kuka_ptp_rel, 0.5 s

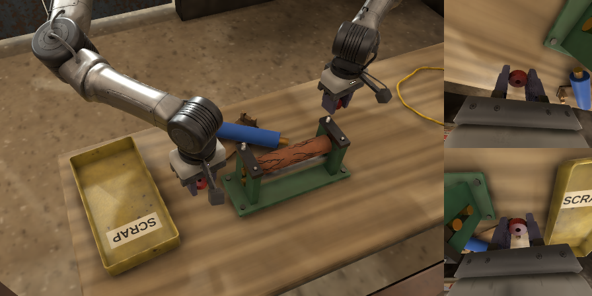R joints 72 25 -72 64 -109 92 27, 656 -194 81, 0 0 -100, 16 -99 0, 31. L joints 72 36 -80 90 76 -90 -117, 568 187 81, 0 0 -100, 16 -99 0, 31. Torso joints 338. Base. Camera 1078 -319 738, -58 24 -78, 38 93 0

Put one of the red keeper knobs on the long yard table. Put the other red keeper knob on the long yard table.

R: PTP_REL {A1 -3.89, A2 -1.70, A3 -0.85, A4 -4.13, A5 -2.40, A6 -4.94, A7 5.76}
R: GRIP(0.0)
L: PTP_REL {A1 -4.04, A2 -1.12, A3 -2.04, A4 -3.29, A5 -3.34, A6 5.33, A7 -9.07}
L: GRIP(0.0)
